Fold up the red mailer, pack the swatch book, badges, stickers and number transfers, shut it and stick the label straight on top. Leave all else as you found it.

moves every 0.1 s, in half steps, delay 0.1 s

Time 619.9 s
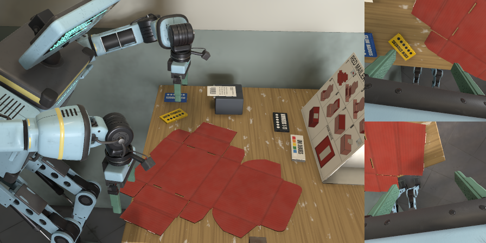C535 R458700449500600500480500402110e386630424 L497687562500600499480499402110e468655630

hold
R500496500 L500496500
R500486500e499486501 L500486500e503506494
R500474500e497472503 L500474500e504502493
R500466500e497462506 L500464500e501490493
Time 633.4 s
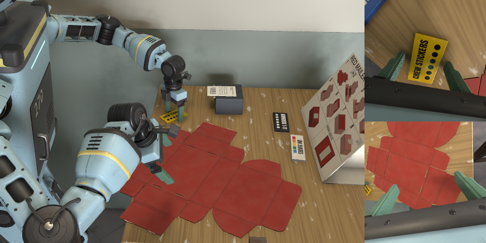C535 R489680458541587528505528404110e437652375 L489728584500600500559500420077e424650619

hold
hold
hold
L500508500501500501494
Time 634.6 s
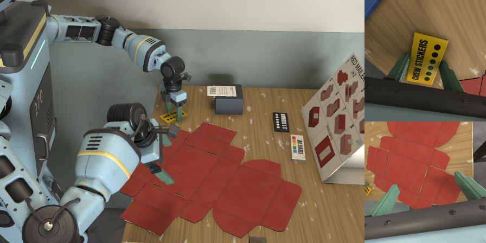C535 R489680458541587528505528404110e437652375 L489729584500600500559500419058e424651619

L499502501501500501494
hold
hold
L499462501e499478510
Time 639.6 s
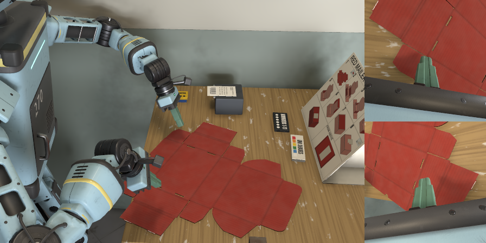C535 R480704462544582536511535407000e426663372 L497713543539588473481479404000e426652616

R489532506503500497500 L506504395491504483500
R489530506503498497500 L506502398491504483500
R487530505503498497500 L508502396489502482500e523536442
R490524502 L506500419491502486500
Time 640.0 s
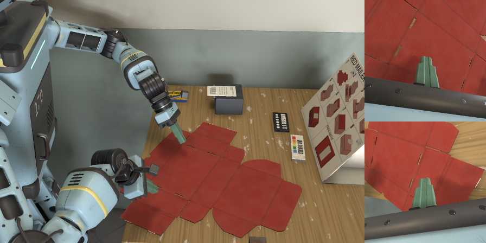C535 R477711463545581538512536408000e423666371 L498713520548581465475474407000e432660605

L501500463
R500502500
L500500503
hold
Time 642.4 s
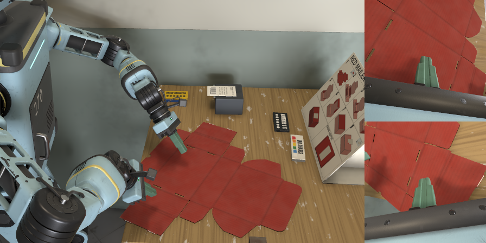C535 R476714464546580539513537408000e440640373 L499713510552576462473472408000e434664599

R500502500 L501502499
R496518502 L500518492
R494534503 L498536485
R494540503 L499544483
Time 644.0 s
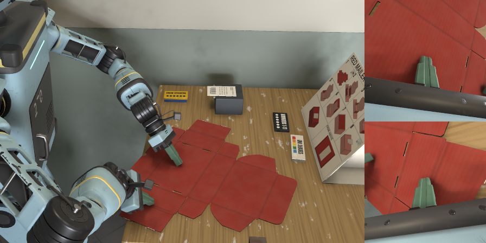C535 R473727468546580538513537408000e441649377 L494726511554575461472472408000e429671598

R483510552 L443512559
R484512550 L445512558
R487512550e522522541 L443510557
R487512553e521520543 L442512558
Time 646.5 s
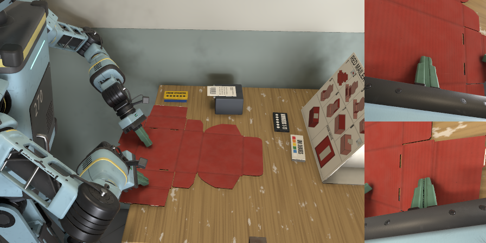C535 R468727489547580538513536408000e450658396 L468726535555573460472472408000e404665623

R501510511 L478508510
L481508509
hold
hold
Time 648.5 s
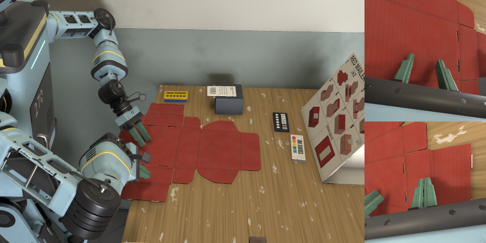C535 R470720489543582539502542409000e452654394 L465724537554574461472472408051e418647624

R525496490515522525500 L490488493503496497500
R524500489515522525500 L486496495503496497500
R522502490515522525500e494488486 L484500497504496496500
R521500492515522525500 L486500495504496496500
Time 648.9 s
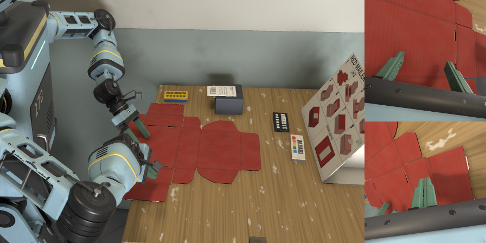C535 R475719487534584542479551416000e450653390 L462722536557574465474475407080e418648624

R521500492515522525500 L486502495504496496500
R522502490514520526500 L486504495506496497500
R522498490515520525500 L486502495506496497500
R524498492515522525500 L487500496504496496500
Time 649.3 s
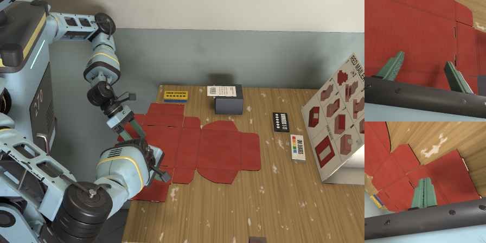C535 R480718485525585547456553428000e449651388 L459722535561573469476480405080e418651623

R524500492515522525500 L486502498504496496500
R524498492515522525500 L484502497504496496500
R522498490515522525500 L486502495504496496500
R522500490515522525500 L486502495504496496500
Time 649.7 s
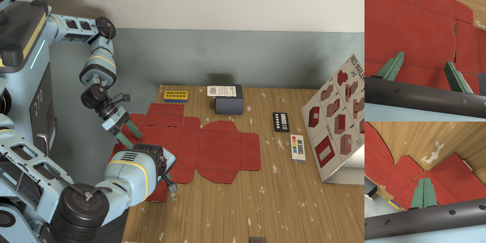C535 R486717483518583553435551444000e448650386 L456722534564572473479483404080e418654621

R522498493515522525500 L486502495504496496500
R522498493514520523500e500498497 L486502495504496496500
R524496492514520523500 L487500496506496497500
R525496493515522525500 L486500495506494497500e511514485
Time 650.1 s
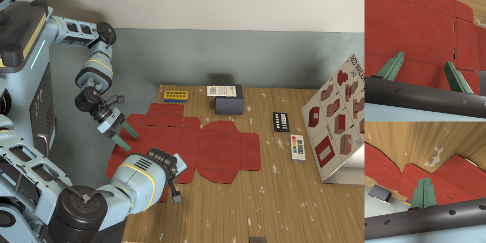C535 R491717482512579560418542461000e447650385 L453722533567571478481487403080e418658619

R524498492515522525500 L486500495504494496500e508514485
R524498492515522525500 L486502495504496496500e504518487
R524498492515522525500 L486502498504496496500e502518489
R525496493514522523500 L486502498504496496500
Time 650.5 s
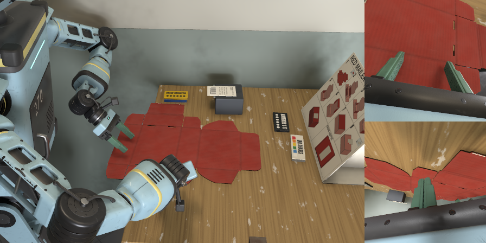C535 R496716480508573568406528480000e446652385 L450722532570569483484491402080e420662616

R525494493514522523500 L486500495504496496500
R525496493517522523500 L486502495506496497500
R526498492517522523500 L486502495506496497500
R534506496517522520500 L486500495504496496500
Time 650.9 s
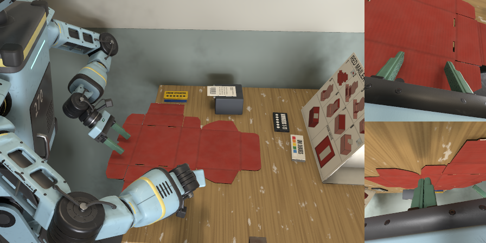C535 R502715478507566575401512499000e445655386 L447722531573567487487495401080e420666613

R547516502519520517500 L486500495504496496500
R563532511519518512500 L487500496504496496500
R576544518520516502500 L487502496504496496500
R562542518515512498500 L490506496503496497500e488522489
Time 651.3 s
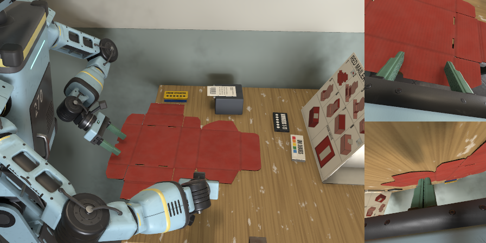C535 R514720479512556582401500514000e446663392 L444722530575565492490499401080e420670609

R528526514 L496518499e488516495
R506510511501502499500 L499524501
R500510508 L499526501
R502508510 L499526499
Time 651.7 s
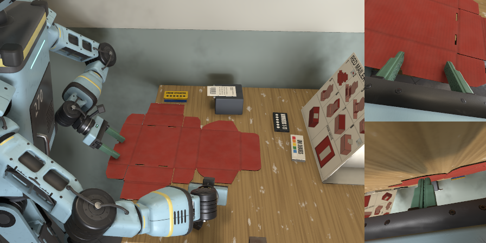C535 R520725482515551584402499518000e447669403 L443726530576565493492500400080e418674608

R502506510 L500526500
R500506508 L500520500
L500510500
hold
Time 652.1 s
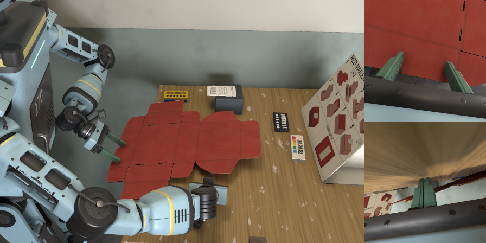C535 R520726484516551584402500518000e447670405 L443731530576565493491500400080e417675607

hold
R501500525
R502500551500502500500
R505500563
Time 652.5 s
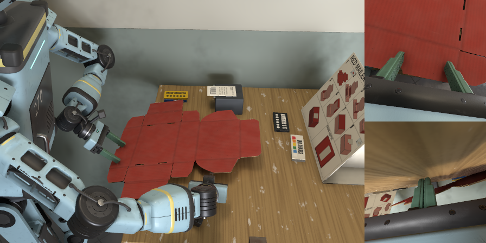C535 R520726488516551584402499519000e448670406 L443731530576565493491500400080e416675607

R506500559500502500500e515496538
R504500558
R503500554500502500500 L503496503501502499500
R503498535 L518472513500502494500
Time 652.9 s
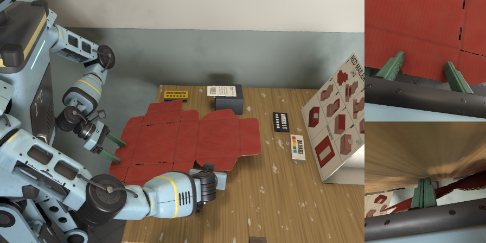C535 R521726501517551584402499520000e451670415 L443731530576565493491500400080e417676607

R501500511 L539450522498504490500e510458531
L564460512499504489500e521458519
L585480496499502489500e528472499
L593488490498500487500e529482489
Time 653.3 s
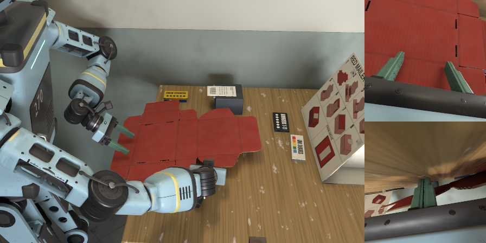C535 R521726504517551584402500520000e452670418 L454723533580559491489500401080e419669611

L587492490498500487500e526486486
L554506495500500492500
L521520498500500494500
L504530498498500496500
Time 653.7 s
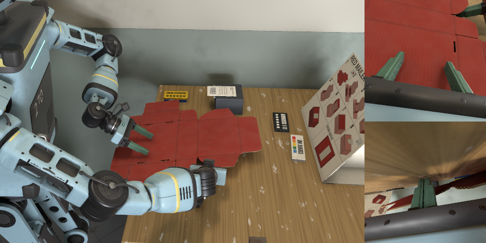C535 R521726504517551584402499520000e452670418 L469723531585552491489500401080e424666609

R496494502 L504528498498500496500
R486466504500498500500 L503520500
R472438504500494500500
R458426505500484500500
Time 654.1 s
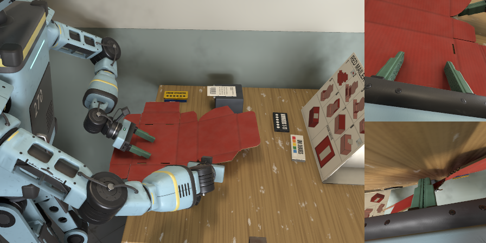C535 R519721504516551584402500519000e452669416 L470726531587548490489500401080e423669607

R445430507500476500500e511460458
R435438509500470500500
R425446511500468500500
R418462512501474501500
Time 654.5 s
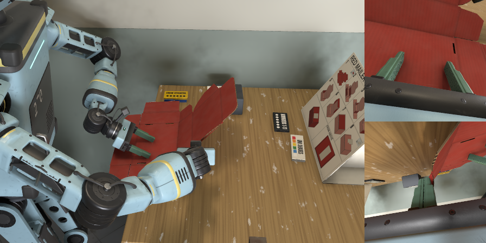C535 R506707505501552585400500502000e453661406 L470726531587548490489500401080e423669607

R416474513501482501500
R414490511
R417504511501500501500
R420518511501506501500e489494468
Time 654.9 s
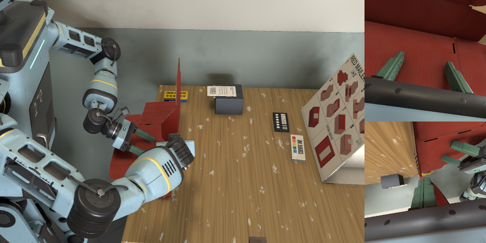C535 R488703507493552585400500491000e451658398 L470726531587548490489500401080e423669607

R423526511500508500500
R428536511500508500500
R438542512501510501500
R461528508
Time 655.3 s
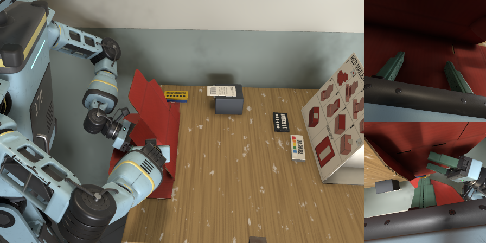C535 R472710509498552585400500498000e449657393 L470726531587548490489500401080e423669607

R485510505
hold
hold
R538474497500496500500
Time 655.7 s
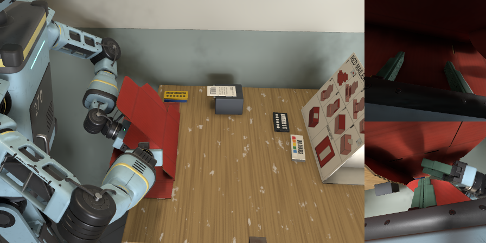C535 R468712509500552586400499500000e449657393 L470726531587548490489500401080e423669607

R576448491500494500500
R597450485499492499500
R601470481500492500500
R600488470
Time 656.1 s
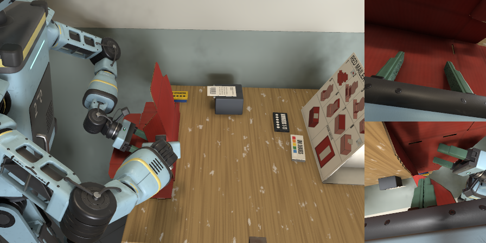C535 R484703507495552585400500495000e450656394 L470726531587549490489500401080e423669607

R593504454500504500500
R564512429500510500500
R534514409500510497500
R515510424499500486500e474496455
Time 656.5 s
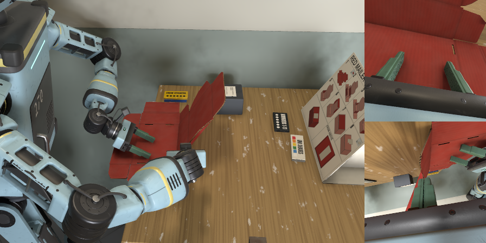C535 R500704494498552586400499498000e450659395 L470726531587548490489500401080e423669607

R505504456499488477500
R502502480497482473500
R498502490497480470500
R498500493498480469500
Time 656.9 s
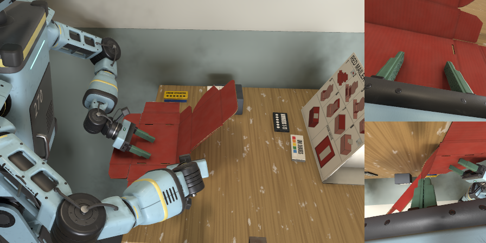C535 R501705485499553585402517489000e446659388 L470726531587548490489500401080e423669607

R498500493497480470500
R498500493497478470500
R500500494496478469500
R498500496497478470500
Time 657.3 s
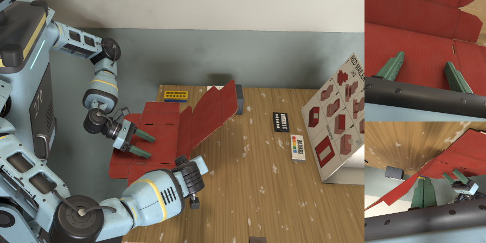C535 R500705483499555584412539473000e445659387 L470726531587548490489500401080e423669607

R497498497497478470500
R498500496497480470500
R498500496498480469500
R498500496497478470500e500496497
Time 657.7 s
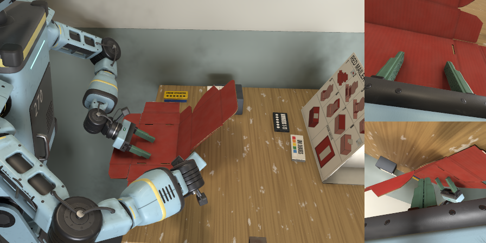C535 R500705482498557582429557459000e444660387 L470726531587549490489500401080e423669607

R498500496497478470500
R498500496497478470500
R497502494497478470500
R498500496497480470500
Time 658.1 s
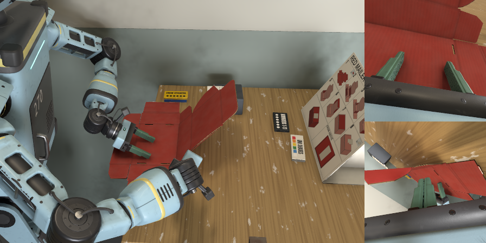C535 R499705481498559581452570447000e444659386 L470726531587548490489500401080e423669607

R498500496497480470500
R500498494497478470500
R500498494497478470500
R500500497497480470500
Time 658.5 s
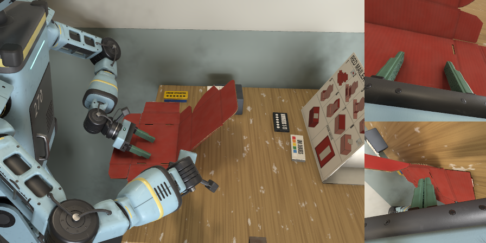C535 R498704480499561579478577440000e443660385 L470726531587548490489500401080e423669607

R500502497497480470500
R498500496497478470500e498494493
R498500496497478470500
R500498497497478470500
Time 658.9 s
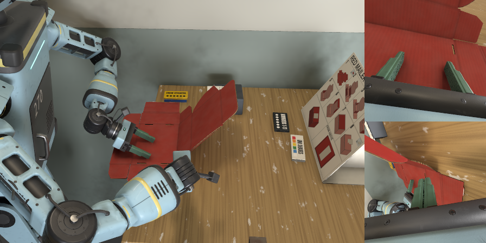C535 R498704479501563578506577437000e442659384 L470726531587548490489500401080e423669607

R498500496497480470500
R500500494497480470500
R500500494497478470500
R498500496497478470500
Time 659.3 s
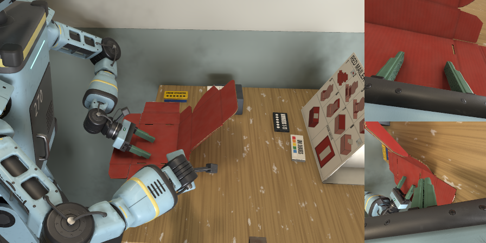C535 R497704478503564577534571439000e441659383 L470726531587548490489500401080e423669607

R498500496497478470500
R500498497497480470500
R500498497497480470500
R498500496497478470500
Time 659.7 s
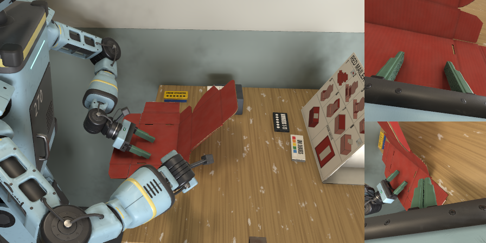C535 R497703477506565576559559445000e440660382 L470726531587549490489500401080e423669607

R498500496497478470500
R500500497497478470500
R500498497499480472500
R500500497499488483500
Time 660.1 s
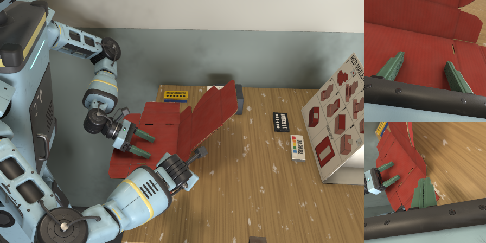C535 R497703476508565576579542456000e438660380 L470726531587549490489500401080e423669607

hold
hold
R501500501
hold
hold
R501500501
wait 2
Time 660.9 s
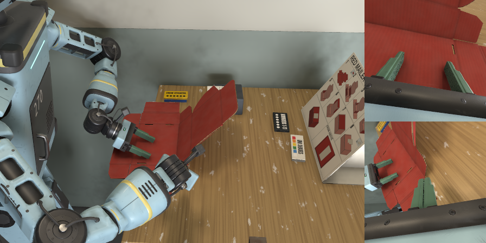C535 R497703476509565576583538458000e438660380 L470726531587549490489500401080e423669607

R503502503500504503500e504492501 L466496529500492500482
R504502504499506507500 L436482553500486494500
R502498504500508508500 L421480555500490492500e454502536
R499502504499508510500 L409494547500496492500e452506532
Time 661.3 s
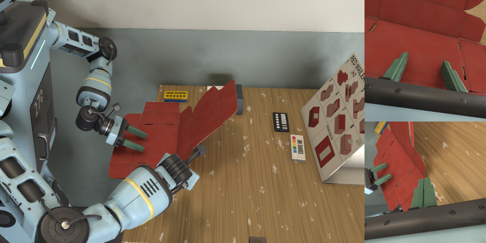C535 R497703476509565575580540456000e439659380 L461724538589546495495500400062e418669611

R500502503499508510500 L403500542500498492500
R502500504500508508500 L404500540501500493500e424512533
R502502504500508508500 L413502540504502493500e419510532
R502502504499508510500 L427502536511504491500e428506526
